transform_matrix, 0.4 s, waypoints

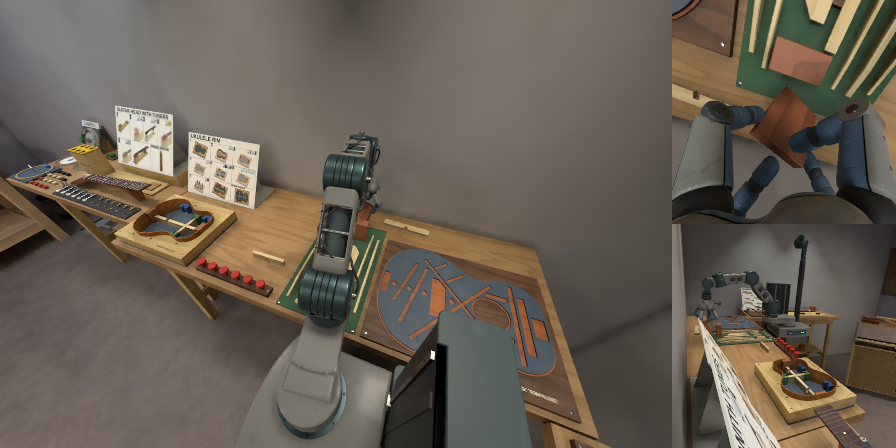R 120 -650 109, -4 -9 -100, 89 -45 0, 76, tips 0 -47 157, 21 0 125, 0 48 157, -21 0 124. Base. Head -69 43. Camera -31 85 694, 26 -68 -68, -94 -35 0
matrix: 0.451 0.891 -0.041 0.120 0.887 -0.453 -0.087 -0.650 -0.096 0.002 -0.995 0.109; gripper: 0.076; thumb: 0.000 -0.047 0.157; index: 0.021 0.000 0.125; middle: 0.000 0.048 0.157; ring: -0.021 0.000 0.124
base: 0.000 0.000 0.000
head: -1.210 0.752

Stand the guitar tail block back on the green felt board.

matrix: 0.283 0.957 -0.055 0.142 0.939 -0.289 -0.187 -0.644 -0.195 0.001 -0.981 0.111; gripper: 0.061; thumb: 0.000 -0.043 0.157; middle: 0.000 0.041 0.156; ring: -0.021 0.000 0.125
head: -1.209 0.752
